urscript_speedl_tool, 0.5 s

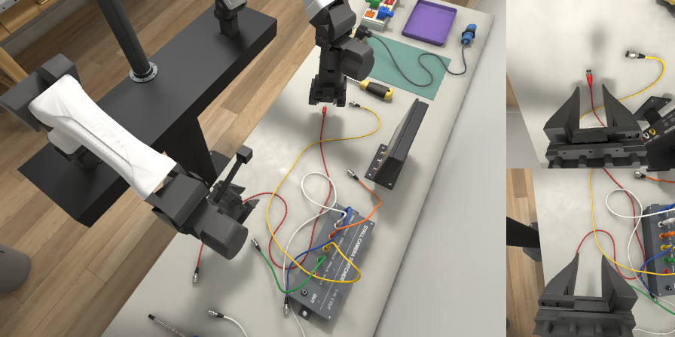R -35 602 250, 35 87 35, 73 -2 -68, 40. L 182 664 567, 5 98 -19, 98 -8 -19, 40. Camera 1511, -4 88 47, 100 4 0

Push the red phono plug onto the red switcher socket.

speedl(in_tool([0.000, 0.000, 0.000, 0.00, 0.00, 0.00]), a=5) # right
rq_move(119) # right
speedl(in_tool([0.003, -0.004, 0.043, 0.00, 0.01, 0.02]), a=5) # left
rq_move(182) # left
